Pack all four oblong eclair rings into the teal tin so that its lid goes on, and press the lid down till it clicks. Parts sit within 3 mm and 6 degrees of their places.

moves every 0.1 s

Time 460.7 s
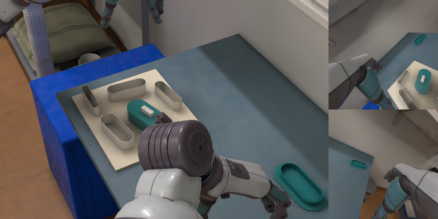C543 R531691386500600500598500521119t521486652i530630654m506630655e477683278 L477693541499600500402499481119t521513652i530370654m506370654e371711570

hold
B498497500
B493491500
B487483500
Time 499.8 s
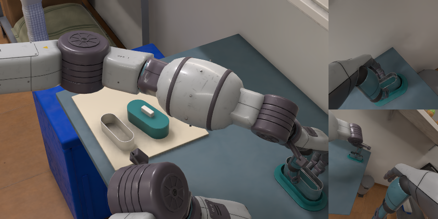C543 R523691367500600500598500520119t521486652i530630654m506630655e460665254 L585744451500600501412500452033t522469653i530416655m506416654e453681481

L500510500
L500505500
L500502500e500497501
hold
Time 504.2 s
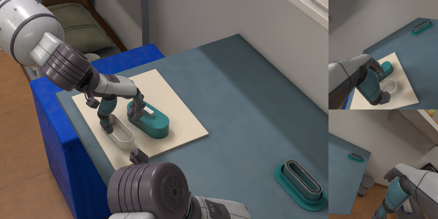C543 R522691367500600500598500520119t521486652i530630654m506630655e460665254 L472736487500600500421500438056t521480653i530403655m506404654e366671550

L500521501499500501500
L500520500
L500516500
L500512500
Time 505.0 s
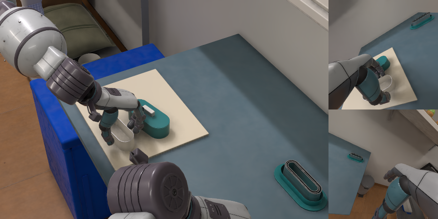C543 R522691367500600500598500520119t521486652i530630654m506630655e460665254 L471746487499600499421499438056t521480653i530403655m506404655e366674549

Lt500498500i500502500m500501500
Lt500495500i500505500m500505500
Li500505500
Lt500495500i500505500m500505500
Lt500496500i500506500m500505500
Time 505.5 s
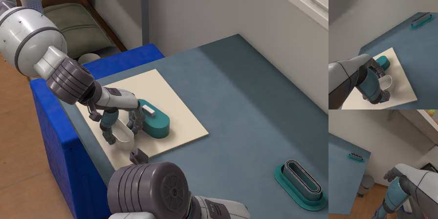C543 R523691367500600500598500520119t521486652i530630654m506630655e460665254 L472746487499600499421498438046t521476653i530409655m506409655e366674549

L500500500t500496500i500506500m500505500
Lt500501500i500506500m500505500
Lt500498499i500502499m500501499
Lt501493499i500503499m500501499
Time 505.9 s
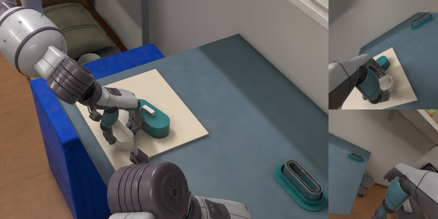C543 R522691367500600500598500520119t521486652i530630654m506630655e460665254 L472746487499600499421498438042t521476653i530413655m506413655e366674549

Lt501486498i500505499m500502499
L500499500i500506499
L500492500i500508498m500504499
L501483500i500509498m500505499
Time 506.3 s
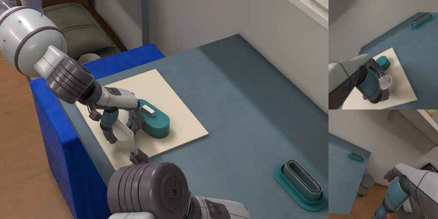C543 R522691367500600500598500520119t521486652i530630654m506630655e460665254 L471744487499600499421498438040t521473653i530413655m506412655e366674549

L504474498e504490501
L510468496500501500500t501488498e509490500
L523468492e523495496
L536474487500501500500e537498492
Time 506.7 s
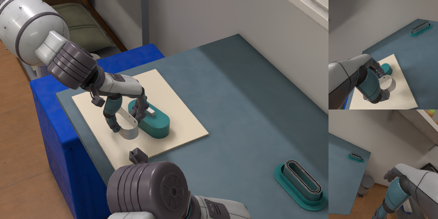C543 R522691367500600500598500520119t521486652i530630654m506630655e460665254 L477732485499600499421499439040t521473653i530413654m505412655e371671549

L544486484501502500500e547502487
L548496483501502500500e547506485
L549500483500502500500e546507483
L549499483e545505481
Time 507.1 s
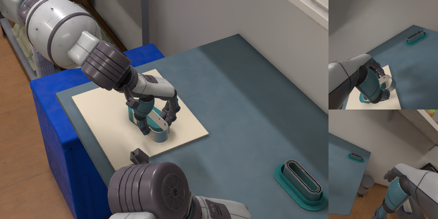C543 R523691367500600500598500520119t521486652i530630654m506630655e460665254 L497728478498600499419498441040t521473653i530413654m505412655e391672542

L548500483500502499500e542505480
L549500483e541504478
L549501483501502499500e539505477
L549500483e539502475
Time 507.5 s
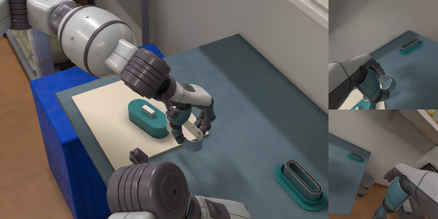C543 R522691367500600500598500520119t521486652i530630654m506630655e460665254 L516728471498600499418498443040t521473653i530413654m505412655e410674533

L548500483500502499500e537502474
L548500483e535502473
L549501483500502499500e534503471
L549501483e534501469
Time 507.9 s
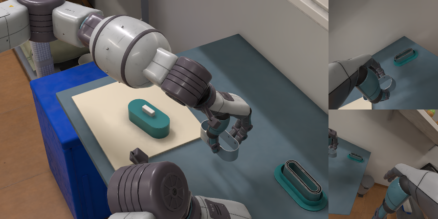C543 R522691367500600500598500520119t521486652i530630654m506630655e460665254 L540729463498600499416498446040t521473653i530413654m505412655e426675520

L549501483500501498500e533500467
L549500483501502498500e532499465
L549500484501502498500e531499463
L548501484500502499500e531499460
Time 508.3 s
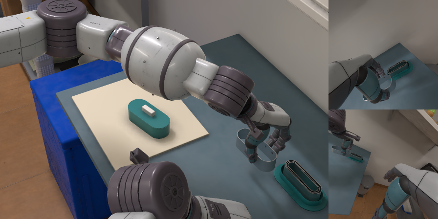C543 R522691367500600500598500520119t521486652i530630654m506630655e460665254 L561729455498600500415498448040t521473653i530413654m505412655e441674504

L548502483e529499457
L547503484501501498500e527499455
L541507486501502498500e522502458
L533511489e516502464
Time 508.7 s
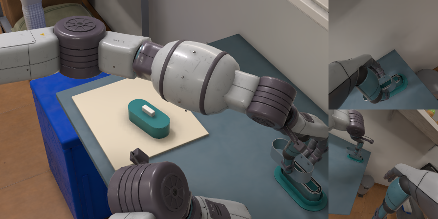C543 R523691366500600500598500520119t521486652i530630654m506630655e460665254 L581730448498600499413498450040t521473653i530413654m505412655e453674484

L522514494
L513512497
L505508500
hold
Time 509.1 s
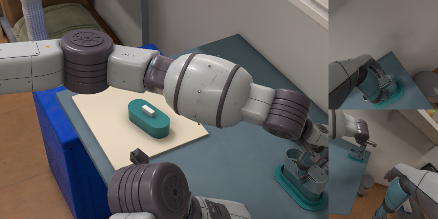C543 R523691367500600500598500520119t521486652i530630654m506630655e460665254 L588735446498600500413498450040t521473653i530413654m505412655e457675475

hold
hold
L500502500500501499500
L501505500
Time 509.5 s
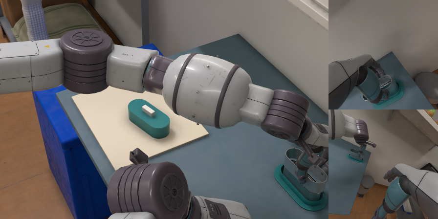C543 R522691367500600500598500520119t521486652i530630654m506630655e460665254 L588736446500600500413500451040t521473653i530413654m505412655e456676476

L501509500500501500500
L500512500
L500514500
L500513500
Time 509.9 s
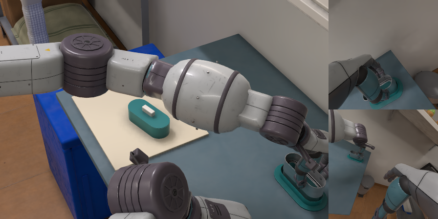C543 R523691367500600500598500520119t521486652i530630654m506630655e460665254 L588741446500600500412500452040t521473653i530413654m505412655e456679475

L500512500
L500512500
L500510500
L500506500
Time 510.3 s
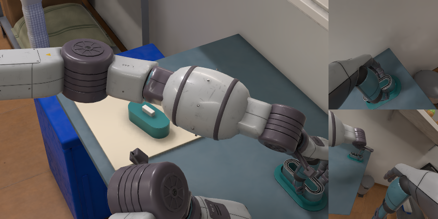C543 R522691367500600500598500520119t521486652i530630654m506630655e460665254 L588746446500600500412499452040t521473653i530413654m505412655e456681474

hold
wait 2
L500501500t500494499i500504499m500503499
L500502500t501500500i500501500m500501500
Lt500501500i500499500m500499500
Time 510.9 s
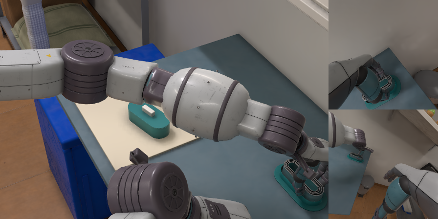C543 R522691367500600500598500520119t521486652i530630654m506630655e460665254 L588747446500600500412500452042t522474653i530412655m505412655e456682474

hold
Lt500501500i500499500m500499500
L500498500t500501500i500499500m500498500
L500491500t500505500i500494500m500494500
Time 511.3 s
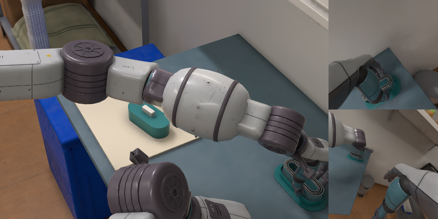C543 R522691367500600500598500520119t521486652i530630654m506630655e460665254 L588747446500600500412500452044t522476653i530411655m505410655e456682474

L499482501t500506500i500492500m500492500
L497471502500499500500t500504500i500494500m500495500e500484508
L493465504i500498500e498480514
L482463509500498500500
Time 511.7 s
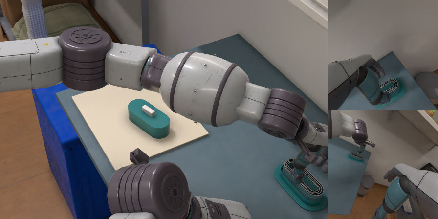C543 R523691366500600500598500520119t521486652i530630654m506630655e460665254 L586733447500600500413500451056t521480653i530404655m505404655e455676478

L471467517500496501500
L462477523500496501500
L457489526500496501500
L454498527499496501500e469500547
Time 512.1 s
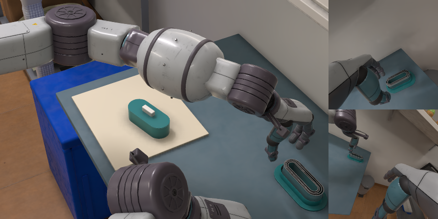C543 R522691367500600500598500520119t521486652i530630654m506630655e460665254 L569725457501600501416501445056t521480653i530404655m505404655e446673497

L454500527499497501500e468498544
L453500527500497502500e467500540
L453500527500496502500e466501537
L453501527500496502500e465500535
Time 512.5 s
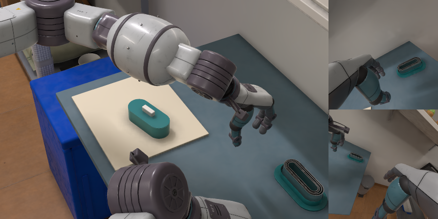C543 R522691367500600500598500520119t521486652i530630654m506630655e460665254 L551725467501600500419501441056t521480653i530404655m505404655e431673515

L453502527499496501500e464500533
L454502527499496501500e463500531
L453501527500496502500e462499529
L453500527500496502500e460497528
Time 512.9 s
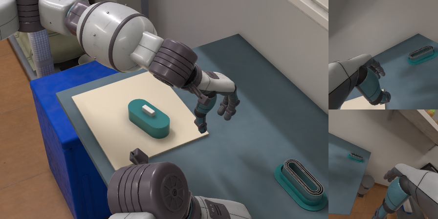C543 R522691367500600500598500520119t521486652i530630654m506630655e460665254 L528725480501600500423501436056t521480653i530404655m505404655e414673530

L454500527500496501500e459497526
L454501527500496501500e458497524
L453501527500496502500e457496522
L453502527499496502500e456495520
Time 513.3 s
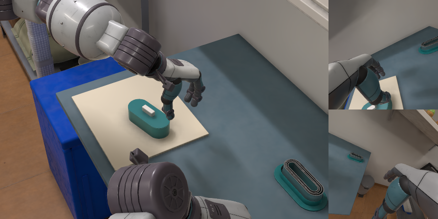C543 R522691367500600500598500520119t521486652i530630654m506630655e460665254 L508725492500600500427500432056t521480653i530404655m505404655e396671541

L455502526499496501500e455495518
L460504523500497501500e459495515
L467505520500498501500
L476507514500498501500
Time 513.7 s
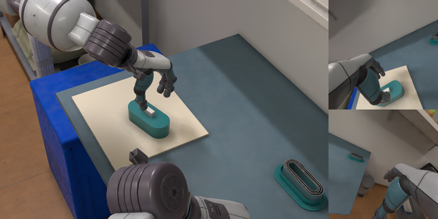C543 R522691367500600500598500520119t521486652i530630654m506630655e460665254 L491727502500600500430500429056t521480653i530404655m505404655e377669547

L484507509
L492505505
hold
L500500500
hold
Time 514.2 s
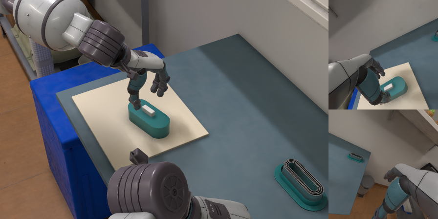C543 R522691367500600500598500520119t521486652i530630654m506630655e460665254 L488728503500600500430500428056t521480653i530404655m505404655e373669549

L500501500t500497500i500502500m500503500
L501504500t500494500i500505500m500506500
L501508501t500491500i500509500m500509500
L501512501500500501500t500489500i500511500m500510500
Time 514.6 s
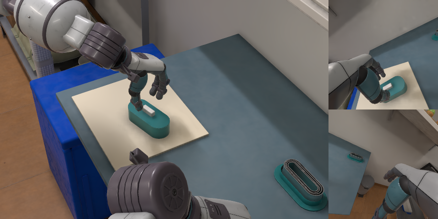C543 R522691367500600500598500520119t521486652i530630654m506630655e460665254 L489731504499600500431500428042t522474653i530411655m505411655e373670549

L501514501t500491500i500505500m500506500
L500514500t500497500i500505500m500505500
L500512500t500501500i500501500m500501500
L500510500t500498499i500504499m500503499
